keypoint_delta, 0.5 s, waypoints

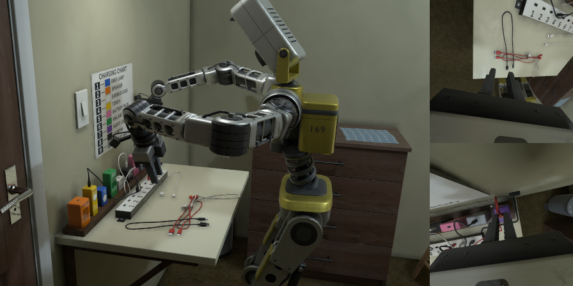R -282 523 1827, -28 96 8, 20 -2 98, 11. L -154 460 1176, 18 93 31, 20 -35 92, 26. Base. Camera 672, 1 29 96, 100 -3 0

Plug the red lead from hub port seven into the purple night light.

R504526507500500511496501490 B500500500
